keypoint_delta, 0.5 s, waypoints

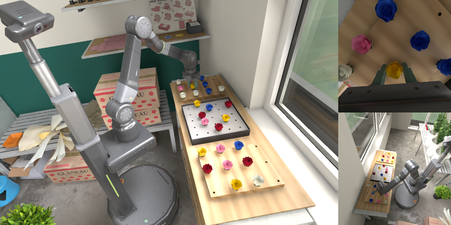R 79 693 1138, 8 99 9, 79 -1 -62, 40. Base. Camera 751, -8 62 78, 99 12 0

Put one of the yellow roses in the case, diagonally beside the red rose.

R500457494503499498495499503 B500500500
